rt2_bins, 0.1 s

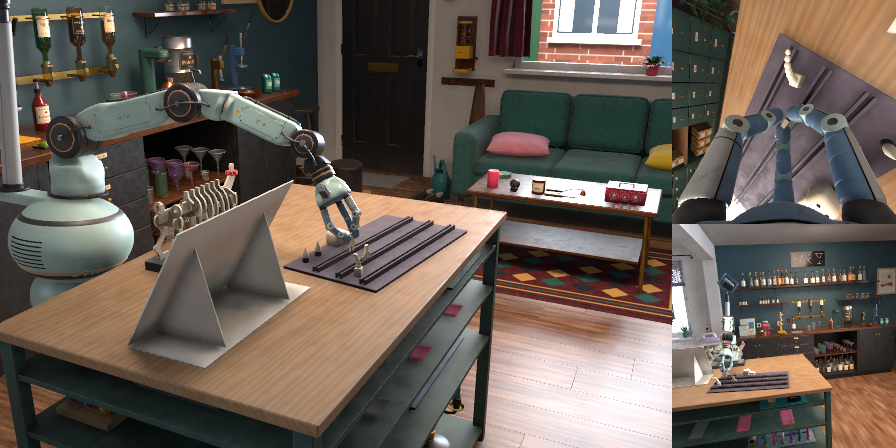R 71 -823 102, -10 -54 -84, 14 82 -55, 9, tips 0 -10 147, 12 6 146, -13 6 146. Base. Camera -1413 -1530 683, 85 43 -32, 45 -89 0

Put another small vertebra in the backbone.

0 123 143 133 128 128 115 255 128 128 128 128 128 128 128 128 128 128 128 128
